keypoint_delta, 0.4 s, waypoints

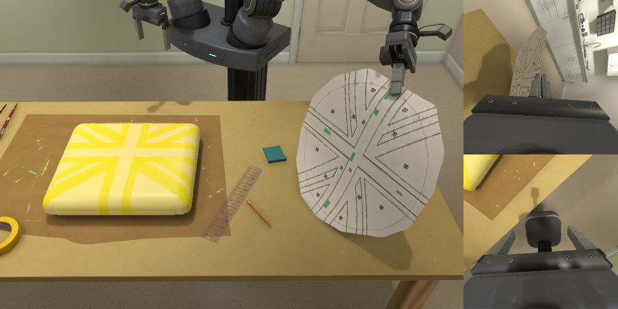R -261 637 1237, 0 100 0, -82 0 58, 110. L 371 519 764, -22 52 -83, -53 -77 -34, 2. Camera 1626, 0 68 73, 100 0 0

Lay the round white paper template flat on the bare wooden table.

R500500500500500500500500500 L584617555498496499492490495
